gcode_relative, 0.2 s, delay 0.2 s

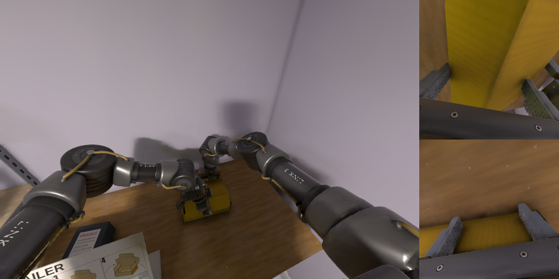R 647 -154 871, 0 7 -100, 0 -100 -7, 90. L 509 -108 939, 29 -31 -91, 95 0 31, 110. Base. Camera 139 -23 1547, 79 -22 -57, -26 -97 0

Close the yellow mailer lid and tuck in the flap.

T1 G91 G1 X0.0 Y0.0 Z0.0 A0.0 B0.0 C0.0 S90.1
T2 G91 G1 X11.5 Y0.0 Z1.4 A-0.1 B1.2 C-0.3 S103.0
